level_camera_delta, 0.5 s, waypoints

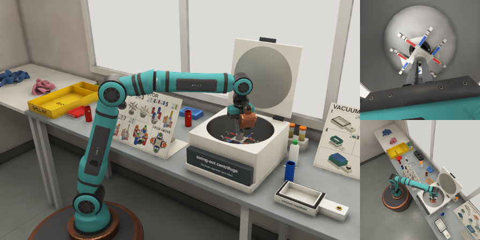R 246 785 1488, 0 100 0, 98 0 19, 11. Base. Camera 1773, -1 44 90, 100 3 0

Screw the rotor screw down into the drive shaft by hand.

R500501500500649500489 B500500500
